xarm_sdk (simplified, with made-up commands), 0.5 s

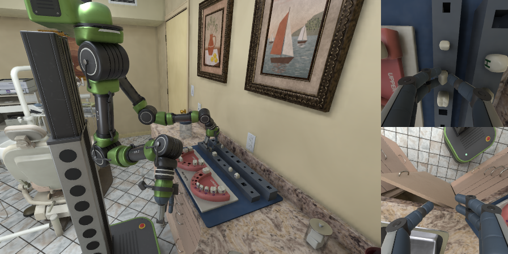R 204 -478 131, 0 1 -100, 49 87 0, 41, tips 0 -29 146, 12 28 146, -12 28 147. L 637 1 64, -7 1 -100, 100 -6 -7, 10, tips 0 13 145, 12 -14 147, -12 -14 147. Base. Camera 108 -921 634, 35 86 -37, 93 -38 1
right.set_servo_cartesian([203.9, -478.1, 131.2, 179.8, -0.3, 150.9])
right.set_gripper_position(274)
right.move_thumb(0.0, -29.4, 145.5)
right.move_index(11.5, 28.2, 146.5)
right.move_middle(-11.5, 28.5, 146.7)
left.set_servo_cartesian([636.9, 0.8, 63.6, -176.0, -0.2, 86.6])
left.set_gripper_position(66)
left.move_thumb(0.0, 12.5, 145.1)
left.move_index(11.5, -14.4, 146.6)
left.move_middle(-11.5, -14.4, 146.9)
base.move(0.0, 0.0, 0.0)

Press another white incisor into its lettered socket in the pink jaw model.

right.set_servo_cartesian([203.7, -478.2, 131.1, 179.8, -0.2, 150.9])
right.move_thumb(0.0, -29.7, 145.5)
right.move_index(11.5, 28.4, 146.5)
right.move_middle(-11.5, 28.1, 146.0)
left.set_servo_cartesian([575.8, -21.2, 116.3, -176.1, -0.2, 98.6])
left.set_gripper_position(0)
left.move_thumb(0.0, 1.8, 140.5)
left.move_index(11.5, -5.4, 143.5)
left.move_middle(-11.5, -5.4, 142.9)
